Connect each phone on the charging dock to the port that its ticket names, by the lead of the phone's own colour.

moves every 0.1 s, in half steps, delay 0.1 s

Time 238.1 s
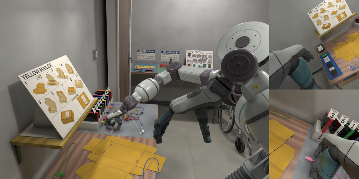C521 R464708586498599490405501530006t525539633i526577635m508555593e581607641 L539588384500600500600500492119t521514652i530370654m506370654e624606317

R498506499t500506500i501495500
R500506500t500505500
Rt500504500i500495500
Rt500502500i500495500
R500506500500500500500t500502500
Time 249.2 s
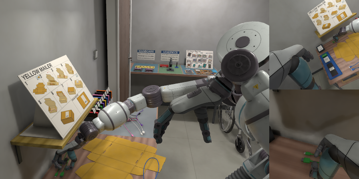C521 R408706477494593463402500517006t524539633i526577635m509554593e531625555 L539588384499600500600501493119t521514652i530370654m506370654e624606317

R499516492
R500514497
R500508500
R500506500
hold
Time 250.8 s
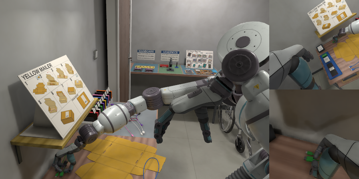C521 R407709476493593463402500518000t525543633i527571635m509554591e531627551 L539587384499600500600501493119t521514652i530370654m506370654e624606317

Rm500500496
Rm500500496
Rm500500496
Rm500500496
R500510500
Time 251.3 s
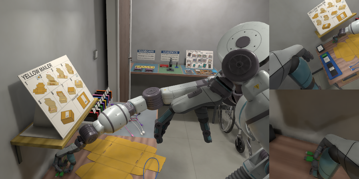C521 R408709476493593463402500518000t525544633i527572636m509554585e531627551 L539587384499600500600501493119t521514652i530370654m506370654e624606317

R503500500m500500496
R507488501
R516470500
R528452497t502521489i505477485m500501498
R545448495t502516492i504479487m500501497
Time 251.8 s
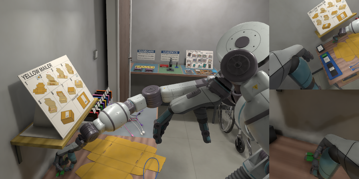C521 R410705476493593463402500518000t525551630i528567635m509554580e531625555 L538588384500600501600500492119t521514652i530370654m506370654e624606317

R561460494t501508497i503488493
R575474492t501511495i503485491m500502499
R590490489t500514493i500484490m500501500
R601498488t500517491i498483489
R607500487t503518490i503480486m500500501e516490558
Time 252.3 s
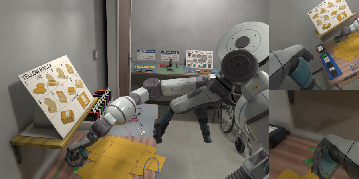C521 R428697474493593463402499518000t523551631i528566636m509556578e533618571 L539588384500600501600501492119t521514652i530370654m506370654e624606317

R605500489t504519489i505479485
R602500493501502498500t505520489i505478484m500500501
R594504513500506497500
R580500537500514497500t504521488i505477483
R566500565500522497500t505521487i506476482
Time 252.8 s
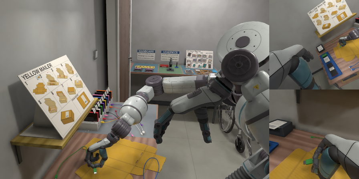C521 R454697474491593463402499521000t523551632i528566636m509556579e537618586 L539588384499600501600501492119t521514652i530370654m506370654e624606317

R558498581498530499500t505522486i506476481
R551498593498532499500
R544496596500534497500e536498564
R536490600500534497500e536492561
R528486601501534498500e535492556
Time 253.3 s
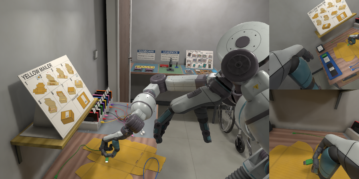C521 R467695496482592465412500547000t523551632i528566637m509556579e546620603 L539588384499600501600501492119t521514652i530370654m506370654e624606317

R521484603500534500500e538492555
R521484603500534500500e538490552
R520484604501534498500
R518482603501534498500
R516484604500534500500
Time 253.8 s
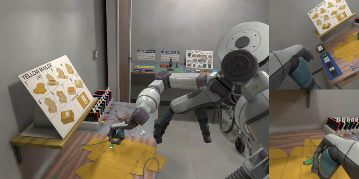C521 R472691522472592472430500571000t523551632i528566637m509556579e556617618 L539588384499600501600501492119t521514652i530370654m506370654e624606317

R516488604500534500500
R508494603501534498500
R498504600500534497500e527494527
R488516600500534500500e522498520
R480520601500534500500t505521487i506477482m500500499
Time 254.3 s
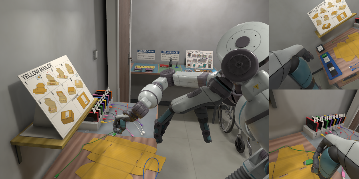C521 R473689549464591480454501589000t523551632i528566637m509556579e566616628 L539587384499600501600501493119t521514652i530370654m506370654e624606317

R478524600500534500500t504517490i504480486
R475524600500534500500t504519489i505479484
R470524596502534501500t504517490i504481486
R460520593502534501500t503514492i503483488
R450522583502534501500t503512494i503485490
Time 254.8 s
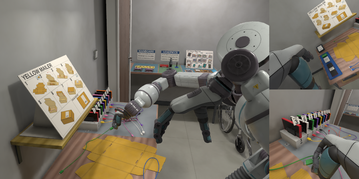C521 R467694573460591490479501598000t523551632i528566637m509556578e571618632 L539587384499600500600501492119t521514652i530370654m506370654e624606317

R443524572502534501500t503514492i503483488
R445526554500532503500t504517490i504481486
R450528535500528503500t505519489i505478484e461514459
R464526517502520501500t505521487i505476482
R475516506502510501500t505522486i506475481m500500501
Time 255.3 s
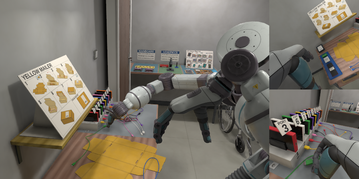C521 R453702591458591503510502599000t523551632i528566637m509556578e564622625 L539588384499600500600501493119t521514652i530370654m506370654e624606317

R489508501500504500500t505521487i505477482
R496502502t504518490i504480485m500500499
Rt503514492i503483488m500501497
Rt503510495i503487491m500501498
Ri502487491
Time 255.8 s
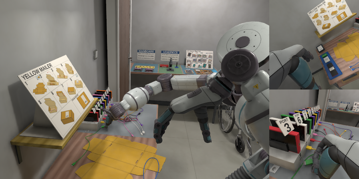C521 R451703591458591504513502599000t523551632i528565637m509557576e561623621 L539587384499600500600501492119t521514652i530370654m506370654e624606317

Rt503510495m500499501
Rm500499502
R500500500500504503500
R502498501499508507500
R503498500497514513500
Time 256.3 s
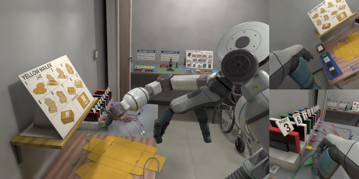C521 R451703591458590505514501599000t523551632i528566637m509556578e561624621 L539588384499600500600501493119t521514652i530370654m506370654e624606317

R504498501496520518500
R504498501498520519500
R504498501498516516500
R502500501498510509500
hold
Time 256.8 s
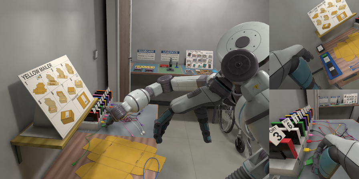C521 R451702592446583510528507596000t523551632i528565637m509556578e562626621 L539588384499600500600501493119t521514652i530370654m506370654e624606317

hold
R500500500500500500500
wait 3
R497500500500502500500
R492500501501504498500
R489498501
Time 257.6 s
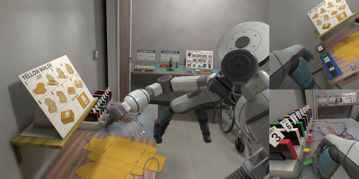C521 R451702592446583510530508595000t523551632i528565637m509556578e562627621 L539588384499600500600501493119t521514652i530370654m506370654e624606317

R487498500
R489500501
R490500503
R493500499500506500500
R494500495498514499500
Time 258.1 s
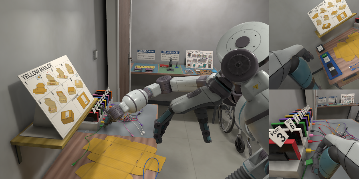C521 R448702592446584512531507595000t523551632i528565637m509556578e560627619 L539588384499600500600501493119t521514652i530370654m506370654e624606317

R495500491498522499500
R495498486500526500500
R495500486501526498500t503512494i503486490
R494500488501526498500t503514492i503483488e469500458
R491500488498524499500e466488459
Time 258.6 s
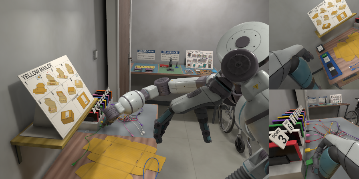C521 R447702591450584521548507588000t523551632i527566637m509556578e554629611 L539588384499600500600501493119t521514652i530370654m506370654e624606317

R489500491498522499500t504513493i504484489m500500501e467482461
R486500492501516498500t503511495i503486491m500499503e474492465
R484500495501508498500t503508496i502489492m500499504
R483500499t503505498i502491494m500499504
R483500502t502502499i501493496m500500504
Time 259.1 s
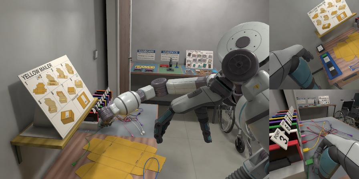C521 R446702589455584528562507578000t522552632i527567637m509555581e548627603 L539587384499600500600501492119t521514652i530370654m506370654e624606317

R483502502t502501500i501493497m500500504
Rm500500504
R487504500500500500500m500500503
hold
Rm500500502
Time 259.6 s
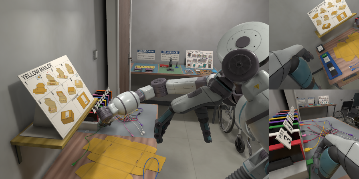C521 R445702589455585528562507578000t522552632i527567637m509554587e548627602 L539587384499600500600501493119t521514652i530370654m506370654e624606317

Rt502500500i501495497
Rt502495501i500501498m499500502
R494500501t501489501i499508498m499500503
R500500500t501488502i499509499
R504500501t500489502i499508500m500500502
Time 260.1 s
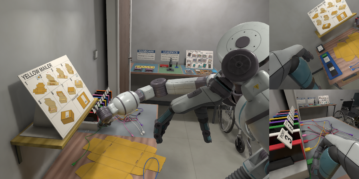C521 R444702589455584528562507578000t524546632i527572635m508554591e547627602 L539588384499600500600501493119t521514652i530370654m506370654e624606317

R506500499t500492501m500500502
R508496499t500497500i500501500
R512492497498500499500t500501500
R521484496497504498500
R533474493496506499500
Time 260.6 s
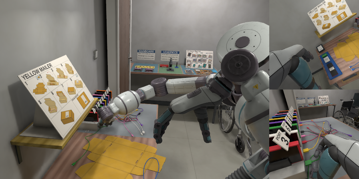C521 R446701589455585528562507578008t524538633i526578636m508554593e548626604 L539588384499600500600501493119t521514652i530370654m506370654e624606317

R546470490494508498500e511464531
R557474489492510497500e510448533
R569478490492512494500e511440534
R581490490491514493500e514436537
R578496505488516493500e517434536
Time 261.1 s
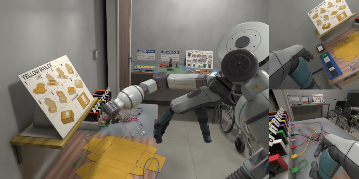C521 R461695586459587527568510572007t524539634i526577636m508554593e551617611 L539588384499600500600501493119t521514652i530370654m506370654e624606317

R560498527488516493500e522444537
R534496557488516493500e527466537
R511500587489514491500e530486536
R491494605488514493500
R488498613488514493500
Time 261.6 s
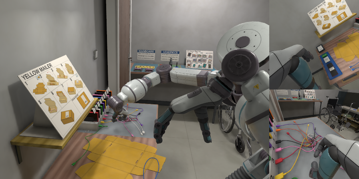C521 R472694599467591523578513562007t524539634i526577636m508554593e558606621 L539588384499600501600501493119t521514652i530370654m506370654e624606317

R487494611489514494500
R487494611491514495500
R486498609492514497500
R488502603491514498500
R489510593490512497500
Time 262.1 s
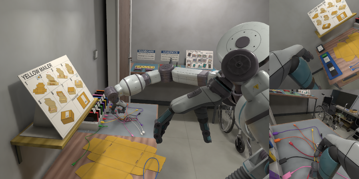C521 R469693625474595519585514551007t524539634i526577636m508554593e563606627 L539588384499600500600501493119t521514652i530370654m506370654e624606317

R489518585491512495500
R488524577492512497500
R490524571492512497500
R492522559494512498500
R494518541497508498500
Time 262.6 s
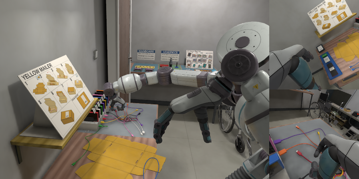C521 R466698647479597512591514539007t524539634i526577636m508554593e560611623 L539588384499600500600501493119t521514652i530370654m506370654e624606317

R497510523498504499500
R498504509
hold
hold
hold
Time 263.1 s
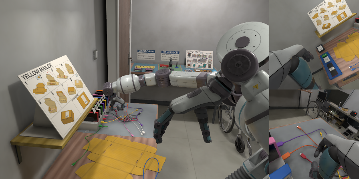C521 R465700653481598511593514535007t524539634i526577636m508554593e557613619 L539588384499600500600501493119t521514652i530370654m506370654e624606317

R499502507
R499506514
R497514526
R495518532502500501500
R496522528
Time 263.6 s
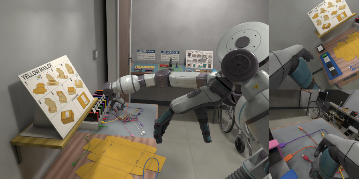C521 R465702657481598511593514535007t524539634i526577636m508554593e556615618 L539588384499600500600501493119t521514652i530370654m506370654e624606317

R496522518
R498522509
R499518504
R500512503
R499508502
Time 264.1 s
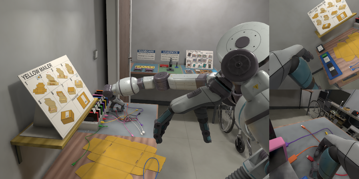C521 R465708660481597511593514535007t524539634i526577636m508554593e553619614 L539588384499600500600501493119t521514652i530370654m506370654e624606317

hold
hold
hold
R500508500t500503500i500497501
R500512500t500505500i500496501
R497514500i500496501
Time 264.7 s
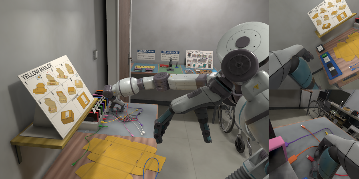C521 R465708661481597512593514535004t524541634i527575635m508554593e553619613 L539588384499600500600501492119t521514652i530370654m506370654e624606317

R496512499t500504500i500496501
Rt500503500i500496501
Rt500504500i500496501
Rt500500499i500496501
Rt501508495i501493496m500500498
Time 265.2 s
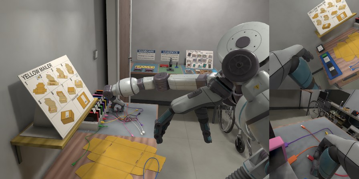C521 R465708661481597512593514535000t524545634i527570635m508554593e553619613 L539588384499600501600501492119t521514652i530370654m506370654e624606317

Rt503518489i503485491m500499496
R496508499t505526484i505480486
R496498499m500500496
R497486500t505527484i503478486m501500496
R500474500t505525484i505479487m501500496
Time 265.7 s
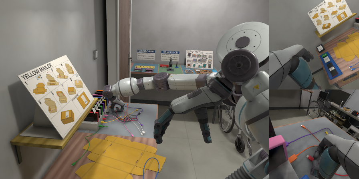C521 R464708660481597512593514535000t523545634i527570634m508554588e553619613 L539588384499600500600501493119t521514652i530370654m506370654e624606317

R502468501t504521487i504482490m500500496
R502478501t503517490i503486492m500500496
Rt503513492i502489494m500500496
Rm500500496
R498502499m500501497
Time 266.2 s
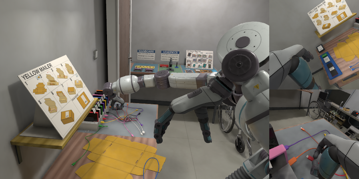C521 R465703660481597512592514535000t524545634i527570636m509554581e554616616 L539588384499600500600501493119t521514652i530370654m506370654e624606317

hold
Rm500502499
hold
hold
hold
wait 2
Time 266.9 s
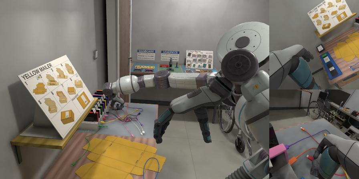C521 R464703660481597512592514535000t524545634i527570636m509556579e554616616 L539588384499600500600501493119t521514652i530370654m506370654e624606317

R500508500
R500516500
R500522500
R500522500
R500518500
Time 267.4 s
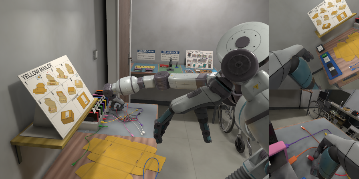C521 R464706660481597512592514535000t524545634i527570636m509556579e554618614 L539588384499600500600501493119t521514652i530370654m506370654e624606317

R500510500t502510495i502492495
R500504500t501503499i501497499
Rt500499500i500501500
hold
Rt500499499i499502500
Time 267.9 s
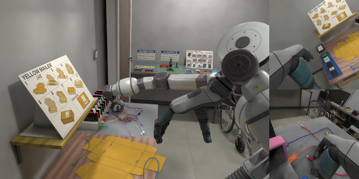C521 R464708660481597512592514535000t524545634i528570635m509556579e553619613 L539588384499600500600501493119t521514652i530370654m506370654e624606317

Rt500499500
Rt500497500i499505501
Rt500496500i499507501
Ri499507501
hold
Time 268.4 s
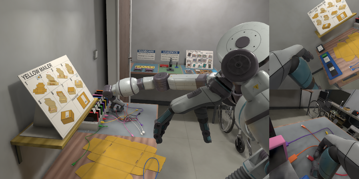C521 R464708660481597512592514535001t524542634i527572635m509556579e553619613 L539588384499600500600501493119t521514652i530370654m506370654e624606317

Ri499504502
hold
R501502498
hold
R502504497t501503499i500501501m500498514
R501508498t500506500i500496501
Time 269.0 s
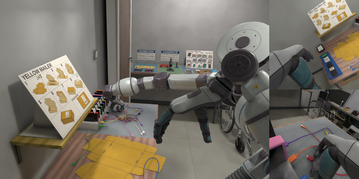C521 R465708660481597512592514535006t524540634i527576635m509556579e553619613 L539588384499600500600501492119t521514652i530370654m506370654e624606317

R501510498t500506500
R498510499t500504500i500496501
Rt500503500i500496501
Rt500503500i500496501
Rt500504500i500496501
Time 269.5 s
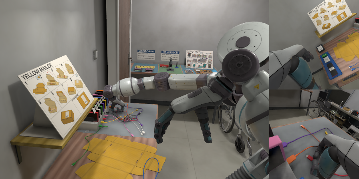C521 R465708660481597512593514535000t524546634i527570635m509554592e554619614 L539587384499600500600501492119t521514652i530370654m506370654e624606317

Rt500505499i500501500
hold
R498496499t501505499
R498482499t500504500
R499470502t500504500
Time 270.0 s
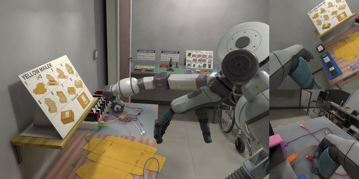C521 R465708659481597512592514535000t524551633i527570635m509554592e554619614 L539588384499600500600501493119t521514652i530370654m506370654e624606317

R500468500t501504497i501495498
R501480498t503513492i503486493m500500497
R500494500t504521485i504479487m500499496
Rt505522484i504478485m500500496
Rt505522485i503479486m500500496
